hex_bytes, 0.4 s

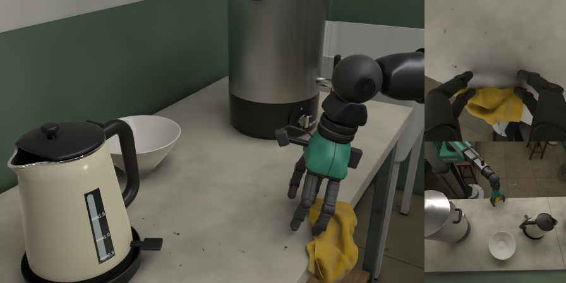R 149 459 655, -26 97 2, 10 1 99, 78, tips 19 -47 147, 18 47 147, -18 42 146, -18 -47 147. Camera 479, -1 44 90, 100 3 0

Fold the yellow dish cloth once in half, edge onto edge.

7F37FE80580080080063380080080080080080080083F806800800800
